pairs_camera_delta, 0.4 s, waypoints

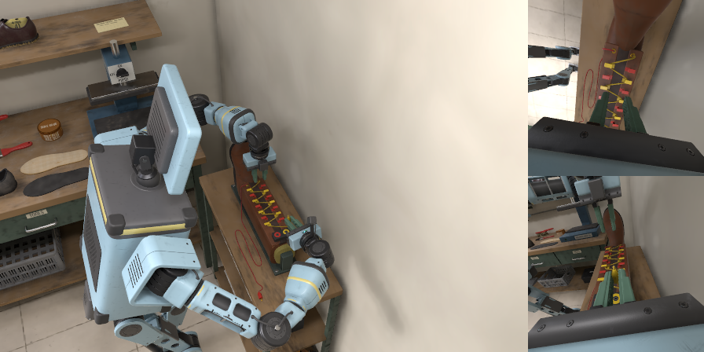R 91 157 1774, -44 -44 78, 88 -37 29, 11. L -16 5 1880, 0 69 72, 93 -27 26, 26. Base. Camera 1617, 0 -69 -73

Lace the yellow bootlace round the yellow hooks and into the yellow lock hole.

R: position x=-13 y=+18 z=+13 rotation rx=+1.6 ry=-3.1 rz=+2.1 grip=-11 | L: position x=+0 y=+0 z=+0 | base forward=+0 left=+0 turn_left=+0.0
